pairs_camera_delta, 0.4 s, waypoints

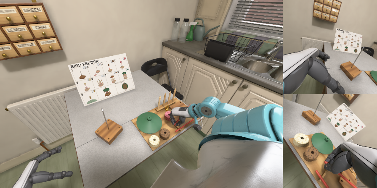R 188 161 638, 0 76 65, -74 -44 52, 3, tips 15 38 124, 21 55 125, 4 56 125. L -294 252 433, 58 6 81, 71 46 -54, 96, tips 15 12 123, 21 -106 124, 4 -106 125. Base. Head -45 41. Camera 1369, 0 -76 -65

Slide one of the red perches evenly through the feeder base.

R: position x=-17 y=+4 z=-43 rotation rx=-0.2 ry=-19.0 rz=-16.3 grip=-3 thumb thumb_x=+1 thumb_y=+12 thumb_z=-4 index index_x=+0 index_y=-8 index_z=-3 middle middle_x=+0 middle_y=-2 middle_z=-1 | L: position x=+0 y=+0 z=+0 | head pan=+0.1 tilt=+0.0
